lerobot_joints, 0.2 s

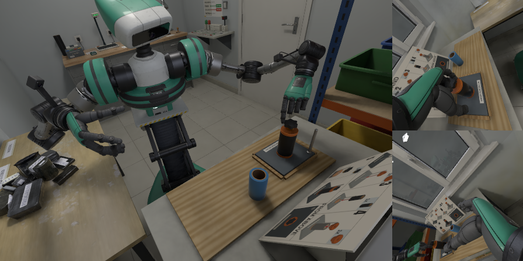R joints 21 60 8 133 -96 49 -85, 469 -147 344, 17 98 -12, 95 -19 -24, 96, tips 15 -12 123, 21 106 124, 4 106 125, -13 107 122, -28 104 102. L joints 35 64 3 92 95 -97 -47, 466 410 182, 0 -1 -100, -53 85 0, 49, tips 15 -6 125, 17 -96 125, 6 -43 74, -10 -40 66, -21 -39 60. Torso joints 227. Camera 910 -77 591, -77 22 -60, 36 92 -13
{"right_j1.pos": 20.9, "right_j2.pos": 60.1, "right_j3.pos": 8.0, "right_j4.pos": 132.9, "right_j5.pos": -96.4, "right_j6.pos": 48.9, "right_j7.pos": -85.0, "right_grip.pos": 100, "right_thumb_x.pos": 14.9, "right_thumb_y.pos": -12.0, "right_thumb_z.pos": 123.1, "right_index_x.pos": 21.1, "right_index_y.pos": 105.6, "right_index_z.pos": 124.2, "right_middle_x.pos": 3.9, "right_middle_y.pos": 106.3, "right_middle_z.pos": 125.3, "right_ring_x.pos": -12.6, "right_ring_y.pos": 106.7, "right_ring_z.pos": 121.6, "right_little_x.pos": -28.1, "right_little_y.pos": 104.4, "right_little_z.pos": 102.2, "left_j1.pos": 34.5, "left_j2.pos": 63.6, "left_j3.pos": 3.5, "left_j4.pos": 92.3, "left_j5.pos": 94.9, "left_j6.pos": -97.2, "left_j7.pos": -46.6, "left_grip.pos": 51, "left_thumb_x.pos": 14.7, "left_thumb_y.pos": -5.8, "left_thumb_z.pos": 124.6, "left_index_x.pos": 16.8, "left_index_y.pos": -95.9, "left_index_z.pos": 125.0, "left_middle_x.pos": 6.2, "left_middle_y.pos": -43.3, "left_middle_z.pos": 74.0, "left_ring_x.pos": -9.9, "left_ring_y.pos": -40.3, "left_ring_z.pos": 65.7, "left_little_x.pos": -21.1, "left_little_y.pos": -38.8, "left_little_z.pos": 60.1, "t1.pos": 227.4}

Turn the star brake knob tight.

{"right_j1.pos": 21.7, "right_j2.pos": 60.3, "right_j3.pos": 7.0, "right_j4.pos": 132.7, "right_j5.pos": -96.7, "right_j6.pos": 48.8, "right_j7.pos": -84.7, "right_grip.pos": 100, "right_thumb_x.pos": 14.9, "right_thumb_y.pos": -12.0, "right_thumb_z.pos": 123.1, "right_index_x.pos": 21.1, "right_index_y.pos": 105.6, "right_index_z.pos": 124.3, "right_middle_x.pos": 3.9, "right_middle_y.pos": 106.3, "right_middle_z.pos": 125.3, "right_ring_x.pos": -12.6, "right_ring_y.pos": 106.7, "right_ring_z.pos": 121.6, "right_little_x.pos": -28.1, "right_little_y.pos": 104.4, "right_little_z.pos": 102.2, "left_j1.pos": 38.4, "left_j2.pos": 63.5, "left_j3.pos": 0.9, "left_j4.pos": 86.1, "left_j5.pos": 94.2, "left_j6.pos": -98.7, "left_j7.pos": -50.8, "left_grip.pos": 46, "left_thumb_x.pos": 14.5, "left_thumb_y.pos": -5.4, "left_thumb_z.pos": 124.6, "left_index_x.pos": 14.8, "left_index_y.pos": -85.9, "left_index_z.pos": 125.0, "left_middle_x.pos": 6.2, "left_middle_y.pos": -43.6, "left_middle_z.pos": 73.8, "left_ring_x.pos": -10.0, "left_ring_y.pos": -40.1, "left_ring_z.pos": 65.0, "left_little_x.pos": -20.8, "left_little_y.pos": -38.6, "left_little_z.pos": 60.0, "t1.pos": 227.3}
